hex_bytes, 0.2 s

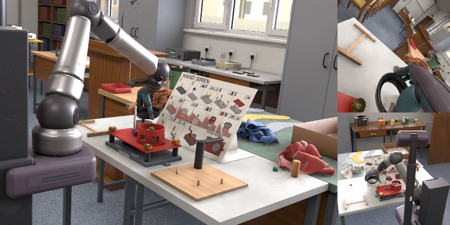R -65 391 1633, 10 98 19, -47 -12 87, 96, tips 15 -16 121, 22 108 123, 4 107 125, -13 106 121, -27 98 106. Base. Camera 489, 2 23 97, 100 -8 0

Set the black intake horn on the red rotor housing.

7F36426B08137ED873065800800800800800800800800800800800800800800800800800800
